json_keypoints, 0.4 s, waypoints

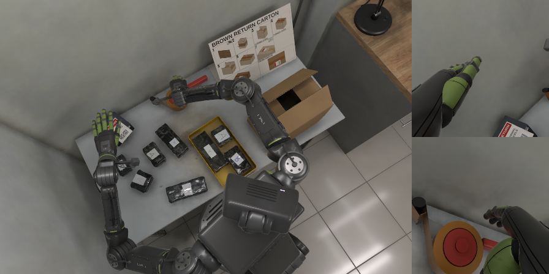R 655 -200 108, 1 0 -100, 88 -48 0, 96, tips 15 -21 118, 21 115 119, 4 115 120, -13 116 116, -28 113 96. L 609 132 309, 40 -24 -89, -77 44 -46, 28, tips 56 -104 75, 26 -140 101, 5 -154 102, -18 -145 97, -40 -123 86. Base. Camera 52 68 1482, 25 -15 -96, -69 -72 -6
{"right": {"points": [654.5, -200.1, 227.9, 604.6, -171.8, 107.7, 706.3, -227.6, 108.2], "thumb": [15.1, -20.8, 118.1], "index": [20.8, 115.3, 118.9], "middle": [4.1, 115.2, 120.4], "ring": [-12.6, 116.0, 116.0], "little": [-28.3, 112.8, 96.2]}, "left": {"points": [561.6, 161.2, 415.4, 590.8, 143.0, 298.0, 627.9, 121.7, 320.4], "thumb": [55.6, -103.7, 74.7], "index": [26.3, -140.4, 100.8], "middle": [4.6, -153.7, 101.8], "ring": [-17.6, -145.0, 97.5], "little": [-39.6, -122.9, 85.5]}, "base": [0.0, 0.0, 0.000]}

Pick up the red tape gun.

{"right": {"points": [665.3, -183.0, 181.6, 614.0, -156.0, 61.6, 717.2, -208.9, 61.6], "thumb": [15.1, -20.9, 118.3], "index": [20.8, 115.3, 119.0], "middle": [4.1, 115.4, 120.6], "ring": [-12.7, 115.9, 116.1], "little": [-28.6, 112.9, 96.2]}, "left": {"points": [562.1, 161.7, 414.9, 591.2, 143.4, 297.4, 628.5, 122.1, 320.0], "thumb": [55.7, -104.2, 74.9], "index": [27.1, -143.9, 96.3], "middle": [4.4, -152.8, 102.2], "ring": [-17.6, -145.2, 97.3], "little": [-39.3, -122.1, 86.2]}, "base": [-0.1, 0.0, 0.000]}
